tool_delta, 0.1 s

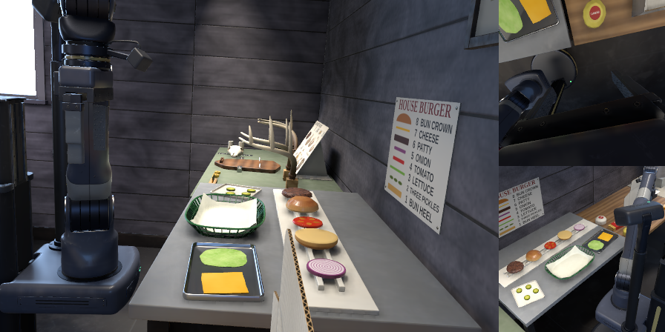R -239 113 630, 0 100 0, 8 0 -100, 110. Base. Camera 391, 1 19 98, 100 -6 0

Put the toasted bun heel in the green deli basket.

R500500500 B527518468
